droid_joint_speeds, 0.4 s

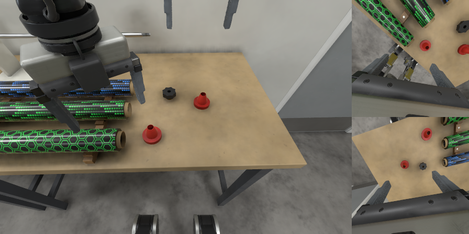R joints 123 14 -102 71 -59 97 -124, 471 -47 268, 0 0 -100, 0 100 0, 110. L joints 148 33 -125 128 -49 68 -77, 300 120 185, 0 0 -100, 54 -84 0, 110. Torso joints 321. Base. Head 0 51. Camera 116 0 388, 63 0 -78, 0 -100 0

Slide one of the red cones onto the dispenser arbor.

[0.01, 0.01, 0.00, 0.02, 0.00, 0.00, 0.01, 0.00, 0.01, 0.00, 0.00, 0.01, 0.00, 0.00, 0.01, 0.00, 0.000, 0.243, 0.000, 0.001, 0.00, 0.00]
